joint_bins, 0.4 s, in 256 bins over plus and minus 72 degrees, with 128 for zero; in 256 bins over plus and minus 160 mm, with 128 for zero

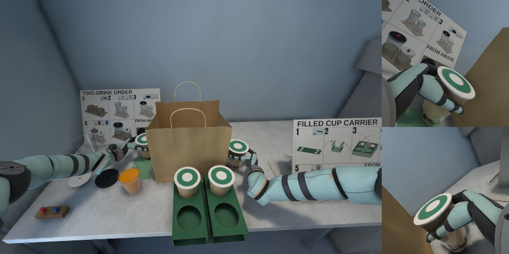R joints 92 47 -115 90 7 -74 -122, 694 -159 83, 77 60 -22, 62 -78 0, 75, tips 13 -7 104, 17 83 106, 3 78 105. L joints 86 54 -118 56 -86 -45 -57, 726 263 86, 34 -92 -22, -94 -34 -1, 73, tips 13 5 105, 17 -81 106, 3 -80 105. Torso joints 174. Base. Head 4 22. Camera 203 7 547, 82 6 -57, 7 -100 -1

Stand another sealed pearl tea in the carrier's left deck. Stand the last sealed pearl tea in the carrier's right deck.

128 129 128 129 128 128 128 181 128 131 127 128 126 127 128 125 128 129 130 128 130 128 129 127 183 128 128 128 128 128 128 128 128 128 128 128 128 128 128 128
